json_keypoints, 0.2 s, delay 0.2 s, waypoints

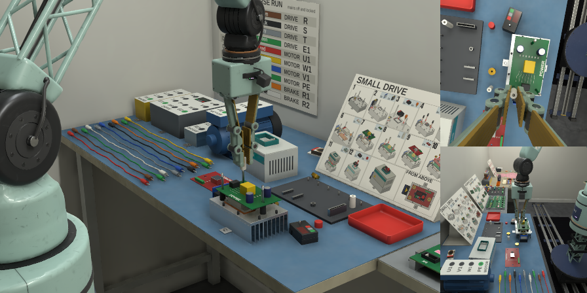R 675 257 154, 0 0 -100, -100 1 0, 13. Base. Camera -235 -977 734, 53 78 -34, 82 -57 -3
{"arm": {"points": [675.3, 256.6, 273.9, 691.5, 256.4, 153.8, 658.7, 256.9, 153.9]}, "base": [0.0, 0.0, 0.000]}

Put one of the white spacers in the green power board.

{"arm": {"points": [675.3, 256.5, 264.9, 689.1, 256.5, 144.8, 660.9, 256.7, 144.9]}, "base": [0.0, -0.3, 0.000]}
